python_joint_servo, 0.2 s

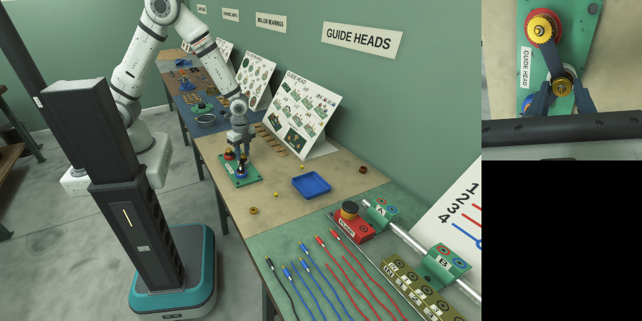R joints 96 33 122 -1 25 -129, 9 -440 64, -1 0 -100, 55 -84 0, 33. Torso joints 568. Base. Camera -805 -400 637, 80 -3 -59, -8 -99 -6
arm.servo_j([1.682, 0.570, 2.124, -0.013, 0.444, -2.253])
arm.gripper.move(0.033)
torso.move(0.568)
base.move(0.000, 0.000, 0.000)

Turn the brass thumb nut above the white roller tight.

arm.servo_j([1.684, 0.570, 2.125, -0.008, 0.441, -2.714])
